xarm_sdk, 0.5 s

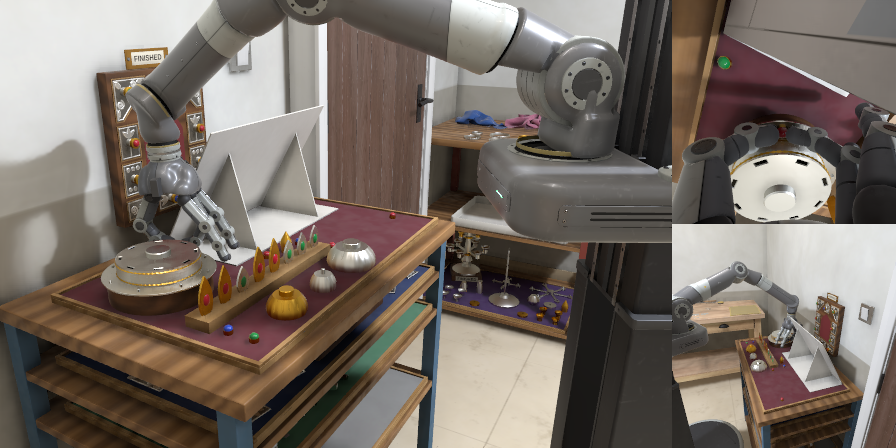R 702 -176 63, -6 1 -100, -99 10 6, 8, tips 0 -18 158, 30 99 175, 0 13 160, -30 99 175. Base. Camera 380 871 486, 2 -94 -34, -100 -2 0
arm.set_servo_cartesian([702.0, -176.4, 63.5, 176.6, 0.0, -95.5])
arm.set_gripper_position(42)
arm.move_thumb(0.0, -18.3, 158.2)
arm.move_index(30.3, 98.6, 174.8)
arm.move_middle(0.0, 12.6, 160.5)
arm.move_ring(-30.3, 98.6, 174.8)
base.move(0.0, 0.0, 0.0)

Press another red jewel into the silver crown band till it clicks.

arm.set_servo_cartesian([702.0, -176.4, 64.8, 176.6, 0.0, -95.5])
arm.set_gripper_position(145)
arm.move_thumb(0.0, -25.8, 158.2)
arm.move_index(30.3, 115.8, 164.6)
arm.move_middle(0.0, 23.0, 160.4)
arm.move_ring(-30.3, 115.7, 164.6)
